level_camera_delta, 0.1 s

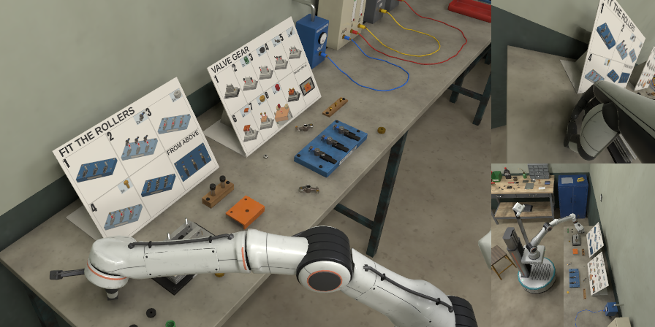R -318 1100 784, -9 100 0, -10 -1 100, 0, tips 24 50 154, 26 80 157, 9 62 93, -14 58 84, -31 58 76. Base. Camera 1099, 0 67 75, 100 0 0

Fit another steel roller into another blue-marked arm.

R500491500t500503499i500497499m500501498r500502498l500500499 B500500500
